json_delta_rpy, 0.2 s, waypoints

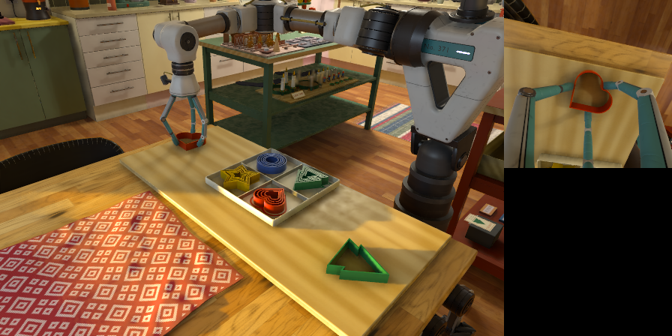R 509 -507 32, 0 0 -100, -98 21 0, 65, tips 0 -39 199, 34 19 200, -33 19 200. Base. Camera 946 400 503, -52 -70 -50, -80 59 1

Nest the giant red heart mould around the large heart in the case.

{"arm": {"position": {"x": 0.6, "y": 5.4, "z": 23.4}, "rotation": {"roll": -0.4, "pitch": -0.2, "yaw": 2.5}, "grip": 0.27, "thumb": {"thumb_x": 0.0, "thumb_y": 9.0, "thumb_z": -1.0}, "index": {"index_x": -10.3, "index_y": -5.4, "index_z": -1.9}, "middle": {"middle_x": 7.5, "middle_y": -4.7, "middle_z": -1.1}}}
